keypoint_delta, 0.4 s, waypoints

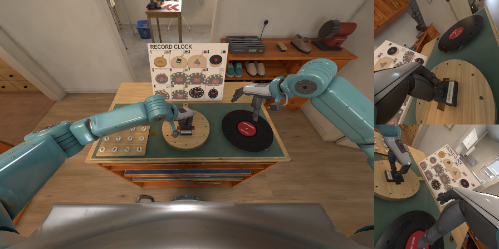R 230 374 342, 0 100 0, -51 0 86, 96, tips 15 -12 123, 21 106 124, 4 106 125. L -9 485 334, 0 100 4, -72 2 -69, 0, tips 16 -42 124, 24 -53 126, 6 -48 125. Base. Head 0 55. Camera 551, 0 82 57, 100 0 0

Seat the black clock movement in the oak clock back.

R500500500i500500500 L492511507511500491511499491t499496499i499502499m500501499 E499500
